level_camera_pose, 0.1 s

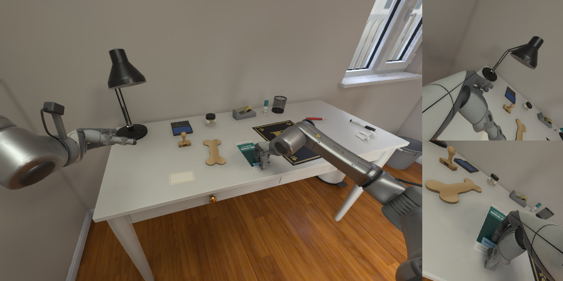R 214 536 591, -1 100 5, -20 -5 98, 7, tips 17 34 122, 18 68 124, 7 47 81, -11 43 72. L -258 281 426, 64 40 66, 77 -24 -60, 104, tips 9 10 133, 25 -112 135, 6 -113 135, -11 -113 131. Camera 540, 0 57 82, 100 0 0
R554634398499600505480495598007t500500500i500500500m500500500r500500500 L436570356564540566577476440104t500500500i500500500m500500500r500500500

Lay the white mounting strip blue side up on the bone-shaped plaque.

R554634398499600505480495598001t501503500i501496500 L436570357564539566577476440104
